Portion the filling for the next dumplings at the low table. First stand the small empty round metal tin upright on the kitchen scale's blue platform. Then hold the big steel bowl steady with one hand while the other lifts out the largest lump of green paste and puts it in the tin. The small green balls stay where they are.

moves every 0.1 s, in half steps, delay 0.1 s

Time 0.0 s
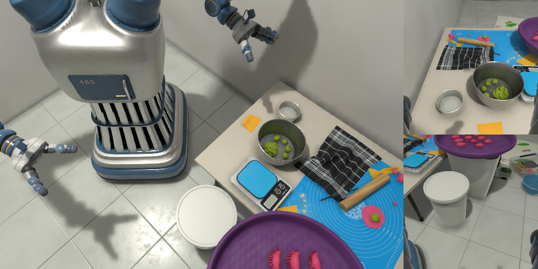C561 R391684326585537462458504409115t500428616i515570617m485570617e303620395 L551670434570530435434494425115t500572616i515429617m485429617e541583455

hold
R500506500 L500506500
R500520500e500520500 L500520500e500520500
R500532500e498534499 L500534500e500534500
R500538500e497540501 L500538500e500538500
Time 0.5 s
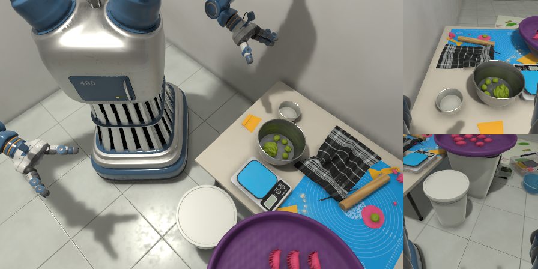C561 R391689326585537462458504409115t500428616i515570617m485570617e304625394 L551675434570531435434494426115t500572616i515429617m485429617e541588455

R500530500e500532500 L500530500e500530500
R500518500e500518500 L499518502e500518500
hold
L500500500
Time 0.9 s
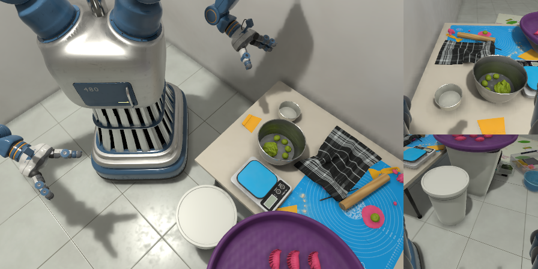C561 R391693326585537462458504409115t500428616i515570617m485570617e303629394 L551679435570530435434494426115t500572616i515429617m485429617e541592455

hold
hold
L503504499
L511518498503498502500
L522536496507496507500
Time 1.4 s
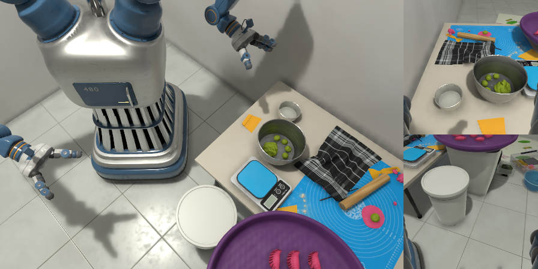C561 R391693326585537462458504409115t500428616i515570617m485570617e303629394 L551680434570531435434494425115t500572616i515429617m485429617e541593454

L533552494510496510500
L540562491512496511500
L547572491514494512500
L552580492514492515500
